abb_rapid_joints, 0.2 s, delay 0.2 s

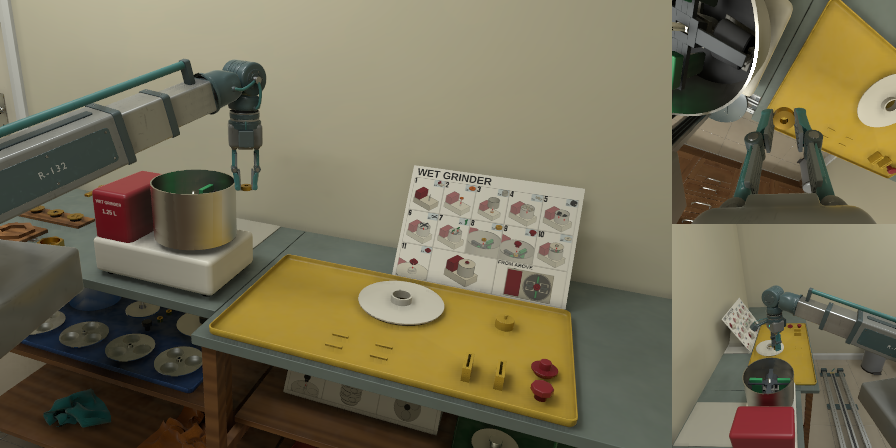R joints -57 104 81 82 0 -104 -53, 379 508 272, 1 0 -100, 94 34 1, 23. Torso joints 637. Base. Camera 722 -640 654, -11 92 -37, 99 14 5
MoveAbsJ [-57.2,104.2,80.9,82.1,-0.3,-103.9,-53.0], vmax, fine, tool0;
g_MoveTo 23.3;
Set_torso [636.5];
Set_base [0.0,0.0,0.0];

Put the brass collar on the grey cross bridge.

MoveAbsJ [-69.0,105.5,75.2,76.5,-0.1,-105.7,-43.7], vmax, fine, tool0;
g_MoveTo 0.3;
